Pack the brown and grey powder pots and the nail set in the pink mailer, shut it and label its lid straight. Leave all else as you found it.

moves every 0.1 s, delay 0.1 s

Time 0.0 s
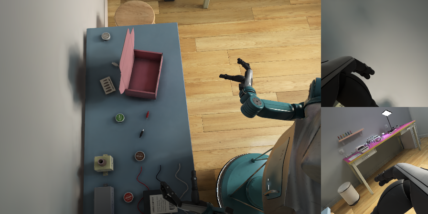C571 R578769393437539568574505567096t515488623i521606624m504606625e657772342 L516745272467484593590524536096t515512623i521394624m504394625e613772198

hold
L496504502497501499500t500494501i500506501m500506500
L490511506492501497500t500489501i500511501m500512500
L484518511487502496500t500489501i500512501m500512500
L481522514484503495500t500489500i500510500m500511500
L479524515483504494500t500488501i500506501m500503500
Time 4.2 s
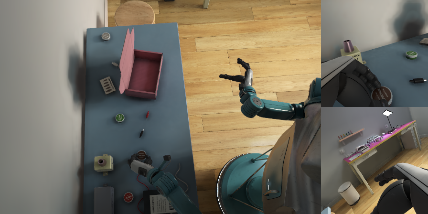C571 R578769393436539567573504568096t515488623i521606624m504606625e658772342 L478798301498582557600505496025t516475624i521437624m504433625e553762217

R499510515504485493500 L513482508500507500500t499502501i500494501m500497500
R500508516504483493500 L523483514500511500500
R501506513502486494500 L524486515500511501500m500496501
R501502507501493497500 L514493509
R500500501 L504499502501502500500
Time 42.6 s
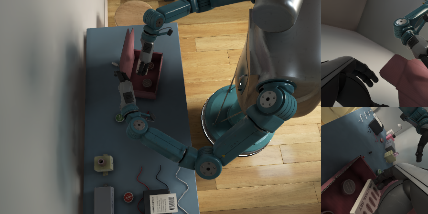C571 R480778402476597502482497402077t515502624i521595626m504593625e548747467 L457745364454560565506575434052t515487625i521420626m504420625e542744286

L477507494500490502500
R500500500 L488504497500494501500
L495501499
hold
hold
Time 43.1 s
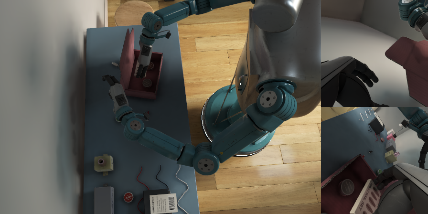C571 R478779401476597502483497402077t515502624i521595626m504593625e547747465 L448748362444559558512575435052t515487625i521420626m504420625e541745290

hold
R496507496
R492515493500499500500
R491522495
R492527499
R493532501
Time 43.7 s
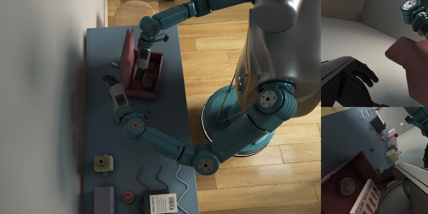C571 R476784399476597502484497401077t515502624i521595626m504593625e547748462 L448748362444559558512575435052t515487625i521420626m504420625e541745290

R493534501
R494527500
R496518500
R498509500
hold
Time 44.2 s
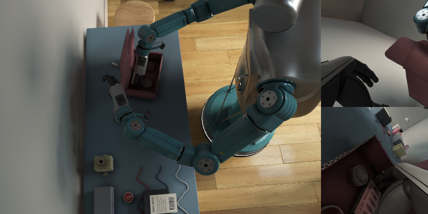C571 R473799399476597501484497401077t515502624i521595626m504593625e547750457 L448748362444559558512575435052t515487625i521420626m504420625e541745290

hold
Rt501508501i500493501m499500500
R500499500t500503500i500498500m499500500
Rt500499500i500501500m500501500
Rt500499500i500501500m501502500
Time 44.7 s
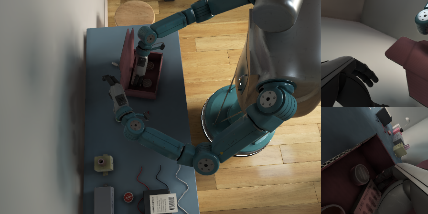C571 R472799399475597501484497401078t515501624i522596625m503593625e547750457 L448748362444559558512575435052t515487625i521420626m504420625e541745290

Rt500498500i500502500m501503500
Rt500498500i500502500m500503500
Rt500493500i500505500m500506500
Rt500493500i500505500
Ri500502500m500504500
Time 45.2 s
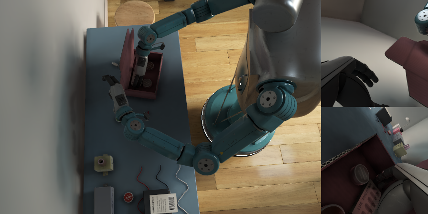C571 R472799399475597501484497401089t515496624i522601625m504598625e547750457 L448748362444559558512575435052t515487625i521420626m504420625e541745290

R500498500 L500501501t500502500i500498500m500498500
R503489500t500499500m500502500 L500507508500497502500t500508500i500492500m500493500e502504502
R506478500 L499513516500493505500t500513500i500487500m500487500e506511507
R510472499501505503500 L500515519500491506500t500514500i500486500m500486500e507514509
R512470499502511506500 L500513517500491505500e506512509
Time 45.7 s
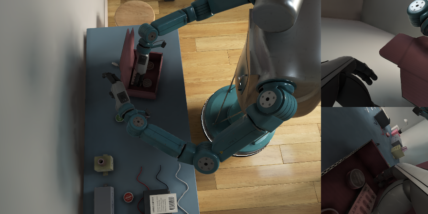C571 R474793399475597502483497402096t515491624i522602625m504602625e547750459 L448751366438556555513576436069t515495625i521411626m504411626e542747291

R517470495502514507500 L500508510e504507505
R519469492502515509500 L500502504500498501500e501503503
R520471492502516510500
R520473493502515511500
R521477497500514513500
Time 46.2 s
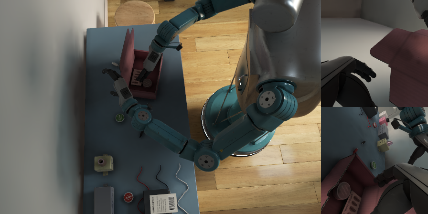C571 R483777396462591514458496409096t515491624i522602625m504602625e553754464 L448754370432554550514576437083t515503625i521404626m504404625e543751294

R521481501499513514500
R520485508498512514500
R518489513497511515500
R515493518496510516500
R511496522495509516500
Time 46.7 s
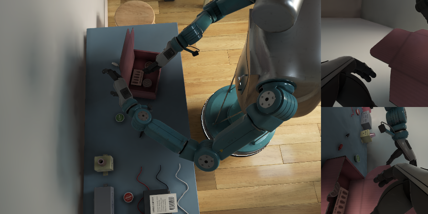C571 R493768400443579521442479421096t515491624i522602625m504602625e564762466 L448754370432554550514576437083t515503625i521404626m504404625e543751294

R505498527493507516500
R501499532492505517500
R497499536491502516500
R493498539490500515500
R489494541488497514500
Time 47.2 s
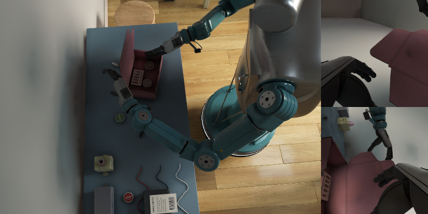C571 R493766416424563517445452432096t515491624i522602625m504602625e584766478 L448754370432554550514576437083t515503625i521404626m504404625e543751294

R485491542487495513500
R478488542487493511500
R472486541487491509500
R466485535488489505500
R462485527490489501500
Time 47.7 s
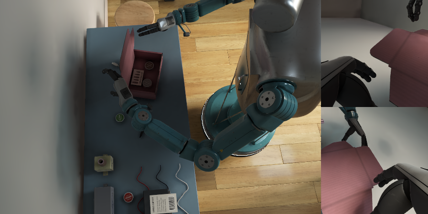C571 R482760437413548493464428441096t515491624i522602625m504602625e594760491 L448754370432554550514576437083t515503625i521404626m504404625e543751294

R459486515492490497500
R458489504494491494500
R463491496497494494500
R471494492499496494500
R484497493
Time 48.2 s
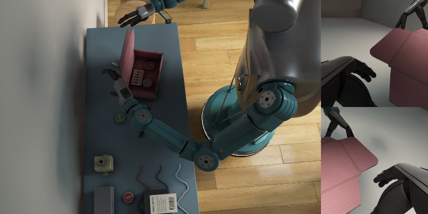C571 R461754441419552475468423444096t515491624i522602625m504602625e573744499 L447754370432554550514576437083t515503625i521404626m504404625e543750294

R494499497
hold
hold
R504500495t500506500i499495500m500495500 L505501503
R507500491499501500500 L509501506500499500500
R511500491497505502500i500496500m500495500 L513501504503495501500
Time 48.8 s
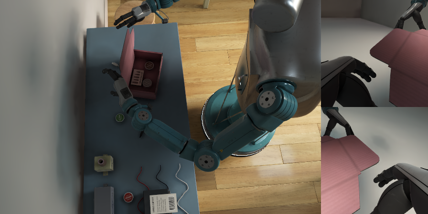C571 R459754439420554474467424444094t515492624i521601626m504601625e568741498 L448754370433554550514576437083t515503625i521404626m504404625e544751293

R514501495495509504500t500508501i500495501m500497500 L515500501506491502500
R516502497495513503500t499500500i500499500m500499500 L515499500506487502500
R514501496496516501500t501499500 L515499501505484501500e496477474
R513501494496517500500i500502499 L515501501504483499500e492477481
R512502492495517499500t504499500e519533460 L514504502504484496500e495489494
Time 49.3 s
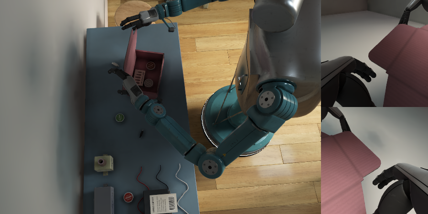C571 R466754436415550485461419456083t512498624i521595626m504596625e579757489 L455753371423548541523581447085t513504624i521404626m504404625e547748285

R510502491492515498500 L512503506507486494500t505497501
R507501489488513498500t508501501 L510503508510487493500
R504502488486512498500t512503502 L508503511512488493500t511496501
R502503487486513497500t514504502 L507503512512488493500t515495502
R500503489486513497500t512503501e505514449 L504503511512488493500t514497501
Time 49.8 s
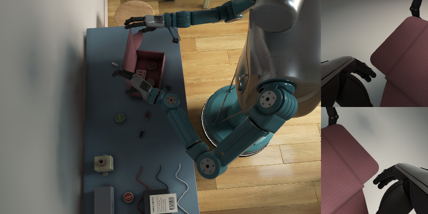C571 R471754434415552500449416480086t510496624i521596625m504596625e587771468 L461754371419552526542584466084t508503624i521404626m504404625e546748286

R500503491485511497500t509501500e503508460 L502503509513489493500t511499501
R500502492484506498500e501503477 L501502508514494493500t507500500
R500502492484501500500t504499500e501501492 L501502507515499495500
R499502493486499502500t502499500e501501498 L501502506514501497500t502501500
R499502494488499502500t501499500e502501498 L501502506512501498500t501501500
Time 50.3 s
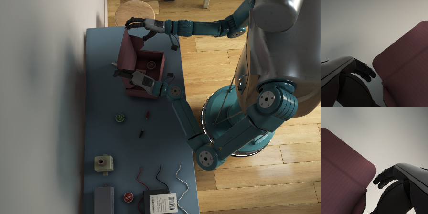C571 R471756430417556497444418510083t519499625i521596625m504596625e588775453 L462756375422556528556582492082t520501625i521404626m504404625e547754294

R499502496493499501500t500498500 L500501504507501499500t500502500
Rt500498500 L500501502503500500500
Rt500498500 Lt500502500
R499500499t499498500 Lt500502499
Lt499503499
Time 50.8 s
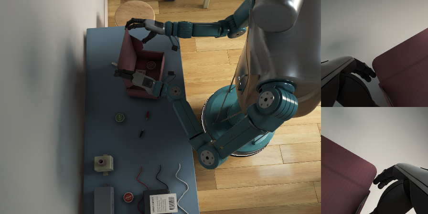C571 R471756428417554490445418518083t518498625i521596625m504596625e589775453 L463756377423554535557582500082t518501625i521404626m504404625e549756295

R499500500498500500500 L499501500502502499500
R499500501496500499500t500498499e498499504 L498501499504505497500
R498501501495499499500e496498510 L496501498507508496500t500502500
R497501502493498498500 L495501498509512495500t500502500
R497501504492497497500t501499500 L495501498510514495500
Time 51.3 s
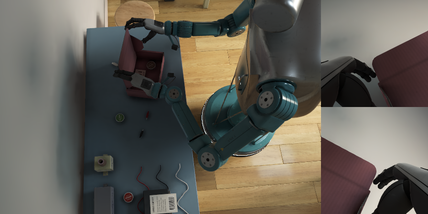C571 R471756428417555487444420521084t515497624i521596625m504596625e588774455 L462756377428554543560580501084t515503624i521404626m504404625e549755293

R497500504492497497500 L495501498510515495500
R497501504491497497500 L495501499508516495500
R497501504491496497500 L495501501507517495500
R497501503491496497500 L495500501506517496500t502499500
R496501504490497497500t503501500 L495500503504517496500
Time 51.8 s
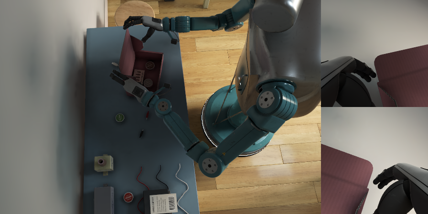C571 R469757430422556474438427529086t514496624i521596625m504596625e586772462 L460757377449552569567574494086t514505624i521404626m504404625e548751288

R496501504490497497500 L496499504501518496500t503498501
R497502504490496497500 L496499505499518496500t503497501
R497502503490496497500t503501501 L497500506497518496500
R497502503490496496500t504501501 L498500507496518496500t503497501
R499503502490497495500t504502501 L501500505495515500500
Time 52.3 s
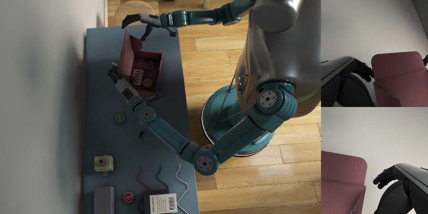C571 R468758431427555459432437537085t514496624i521596625m504596625e584770468 L459757379478554581567569473085t514504624i521404626m504404625e541745289

R502506501491498493500 L507500503497510507500t503497501
R504507500492499491500 L513501501500506512500t503497500
R505508500494500491500 L516502500502503516500
R506509500494500490500 L517502499504501518500t501499500
R506510500494500490500 L518504498504501518500t500495501i500503500m500502500e526531512
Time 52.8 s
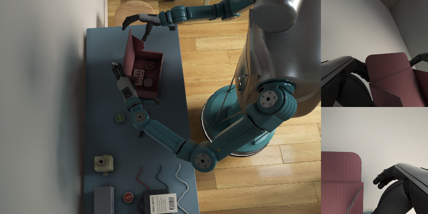C571 R469761432436557448423452543083t515498625i521596625m504596625e583768473 L464757380485555582551576459084t516503624i521404626m504404625e541747292

R506511500494500489500t503499500 L518505497504501518500t499493501i500505500
R507512500494500488500 L518508497504502518500t499494501i500503500
R507514500494500488500 L518509497505503519500t499497500i501500500
R506516500493501488500t503499499 L517510497505504519500m500499500
R506516500493501488500 L516512497505504519500t498500500i501499500
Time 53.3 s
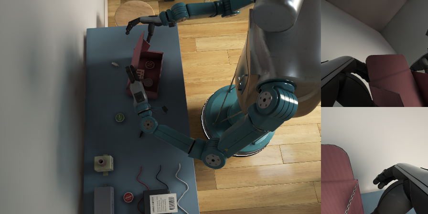C571 R473767432449562441415474546083t516498625i521596625m504596625e583767476 L473759379472541587522591464079t517500625i520407625m504406625e553761298

R506516499493500488500t502498499 L516513498504505518500
R505516500493500488500 L515513498504505518500t498500500
R504517500494500488500t501498500 L514514498503506518500t499500500
R503516500494500489500 L512514498502506517500i500499500
R503513499495500491500 L510512499502506514500
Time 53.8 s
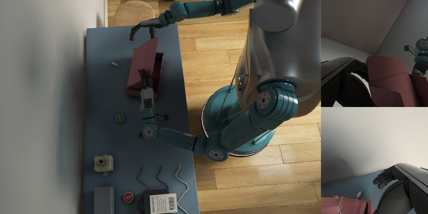C571 R477776431462564433413499549084t516497624i521596625m504596625e582766477 L481765377470525592489595470081t516501625i521405625m504405625e556765305

R502509500497500494500 L506508499501504510500t499500500
hold
R500501500500501499500 L501501501m500499500
hold
Rt501500501
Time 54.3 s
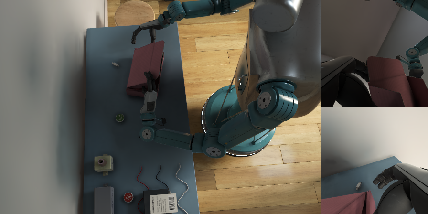C571 R478780431468564430413510548085t515496624i521596625m504596625e582766477 L484768377472520594474592472082t516501625i520404625m504405625e554765308

R500500501t501501501 L500501500
R501499507 L501501499497500498500e501498492
R502497513 L503501498493501495500
R502489512501498498500 L505500497490501492500
R501480507502496496500e489487516 L505500496489501490500t501501500
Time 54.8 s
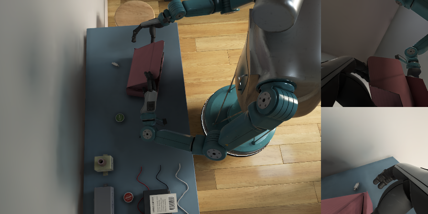C571 R478780434468564430413510549084t515497625i521596625m504596625e582765479 L484769376473526593477592468082t514501625i521404625m504404625e554764305

R500470505503495495500e482483516 L505500495488502490500
R500465503504494494500t499500499e477481514 L506501495487502490500t500501500i501500500
R500465497505494494500e474481508 L509504495489502489500t500501500
R500468489505494494500 L513508496492502487500
R500471478505493493500 L514511497495501485500
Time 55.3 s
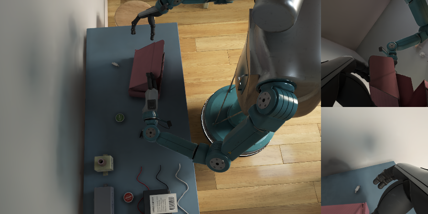C571 R479765436480571432410515541084t515498624i521596625m504596625e573756486 L488770374482550585493585448084t515502625i521402625m504404625e556760293

R501474467506492493500 L514514497497500484500
R502479458508491493500 L514515498497500483500i501504501
R503483452508491493500 L513514498497501484500
R504485449508490493500 L511513498498500486500
R505486448508490494500 L508510498498500488500i499505501e501497493
